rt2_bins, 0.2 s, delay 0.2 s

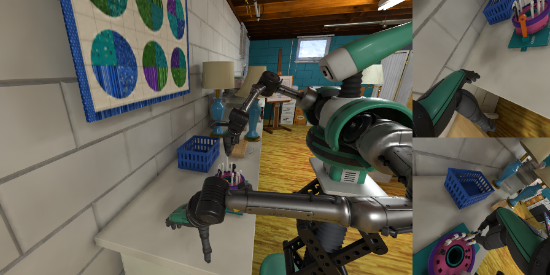R 442 18 193, 0 -3 -100, 42 -91 3, 0, tips 15 36 124, 16 58 125, 7 45 63, -10 42 56, -22 42 51. L 445 456 136, 0 1 -100, -77 63 1, 96, tips 15 17 120, 21 -111 122, 4 -112 123, -12 -112 118, -28 -109 99. Base. Camera 303 800 548, 28 -90 -34, -96 -29 -1

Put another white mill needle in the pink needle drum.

0 128 128 124 128 128 128 255 128 128 128 128 128 128 128 128 128 128 128 128 128 128 128 128 128 128 128 128 128 0 128 128 128 128 128 128 128 128 128 128 128 128 128 128 128 128 128 128
